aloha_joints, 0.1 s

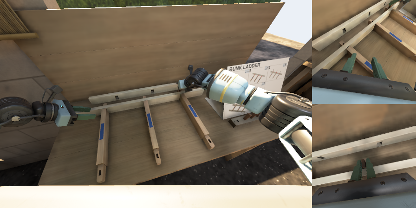R joints 101 28 -86 69 -122 50 37, 733 -169 81, 61 15 -78, 24 -97 0, 13. L joints 141 83 -130 124 -89 32 -8, 474 304 145, 50 -50 -70, -71 -71 0, 46. Torso joints 423. Base. Head 0 48. Camera 184 0 529, 67 0 -74, 0 -100 0
[2.456, 1.451, -2.266, 2.165, -1.562, 0.551, -0.142, 0.42, 1.769, 0.481, -1.504, 1.199, -2.132, 0.874, 0.637, 0.12, 0.423, 0.000, 0.000, 0.000, -0.002, 0.839]

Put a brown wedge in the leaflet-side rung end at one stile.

[2.457, 1.452, -2.266, 2.167, -1.562, 0.552, -0.143, 0.42, 1.785, 0.484, -1.498, 1.209, -2.120, 0.896, 0.633, 0.18, 0.423, 0.000, 0.000, 0.000, -0.003, 0.839]
